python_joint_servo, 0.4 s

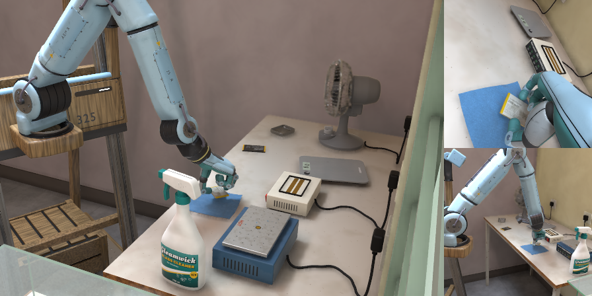R joints -20 35 7 126 -75 -24 29, 655 246 32, 1 1 -100, 26 97 1, 21, tips 16 21 107, 17 71 108, 6 45 65, -10 42 58, -22 41 52. Torso joints 510. Camera 1583 -497 692, -71 58 -40, 62 78 3
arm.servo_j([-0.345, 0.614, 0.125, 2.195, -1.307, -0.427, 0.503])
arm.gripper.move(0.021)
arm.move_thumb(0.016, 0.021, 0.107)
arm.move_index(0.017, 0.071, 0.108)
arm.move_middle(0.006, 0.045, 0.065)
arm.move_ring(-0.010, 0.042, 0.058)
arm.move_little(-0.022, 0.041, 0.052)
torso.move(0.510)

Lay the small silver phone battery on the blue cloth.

arm.servo_j([-0.325, 0.695, 0.115, 2.176, -1.370, -0.482, 0.417])
arm.gripper.move(0.006)
arm.move_thumb(0.016, 0.026, 0.105)
arm.move_index(0.017, 0.067, 0.107)
arm.move_ring(-0.011, 0.042, 0.058)
arm.move_little(-0.021, 0.041, 0.052)
